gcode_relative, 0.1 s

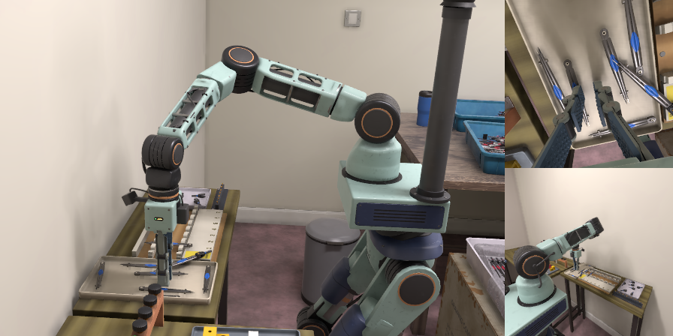R 508 262 835, 0 1 -100, -3 -100 -1, 18. Base. Camera 300 1355 1471, 2 -94 -33, -100 -3 4

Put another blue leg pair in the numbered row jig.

G91 G1 X-1.1 Y6.3 Z3.5
